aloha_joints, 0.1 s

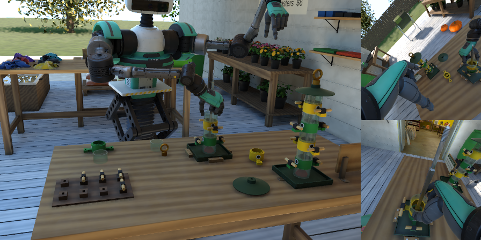R joints 83 27 -80 78 106 -57 -8, 518 48 177, -37 23 -90, 53 85 0, 32, tips 15 15 124, 15 79 126, 7 45 63, -10 42 56, -22 42 51. L joints 89 41 -24 79 68 -109 -6, 557 301 480, 0 -1 -100, -88 48 -1, 72, tips 15 12 123, 15 -106 124, 6 -43 74, -10 -40 66, -21 -39 60. Torso joints 240. Base. Camera 1486 -736 546, -79 52 -31, 54 84 3
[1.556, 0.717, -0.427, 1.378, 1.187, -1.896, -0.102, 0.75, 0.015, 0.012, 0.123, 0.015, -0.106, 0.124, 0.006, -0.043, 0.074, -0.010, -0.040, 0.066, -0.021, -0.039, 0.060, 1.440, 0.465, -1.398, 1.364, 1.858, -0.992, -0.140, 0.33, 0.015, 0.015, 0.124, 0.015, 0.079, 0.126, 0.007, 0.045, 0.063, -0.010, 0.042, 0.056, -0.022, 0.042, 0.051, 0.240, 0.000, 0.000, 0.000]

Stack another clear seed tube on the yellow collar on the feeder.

[1.557, 0.717, -0.427, 1.377, 1.186, -1.896, -0.102, 0.74, 0.015, 0.012, 0.123, 0.016, -0.106, 0.124, 0.006, -0.043, 0.074, -0.010, -0.040, 0.066, -0.021, -0.039, 0.060, 1.440, 0.465, -1.398, 1.365, 1.858, -0.991, -0.140, 0.38, 0.015, 0.011, 0.124, 0.015, 0.082, 0.126, 0.007, 0.045, 0.062, -0.010, 0.042, 0.056, -0.021, 0.041, 0.052, 0.240, 0.000, 0.000, 0.000]
